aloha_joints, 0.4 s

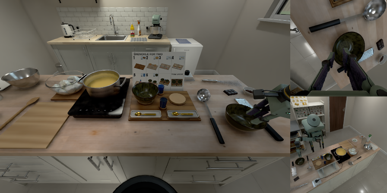R joints 112 97 -61 102 -81 99 -73, 505 -434 129, 28 -12 -95, 87 -39 30, 24. Torso joints 618. Base. Head 0 40. Camera 241 0 457, 77 0 -64, 0 -100 0
[1.954, 1.693, -1.071, 1.772, -1.421, 1.733, -1.279, 0.20, 0.618, 0.000, 0.000, 0.000, -0.001, 0.700]

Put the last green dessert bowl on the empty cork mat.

[1.962, 1.681, -1.089, 1.707, -1.452, 1.725, -1.359, 0.20, 0.618, 0.000, 0.000, 0.000, -0.001, 0.700]
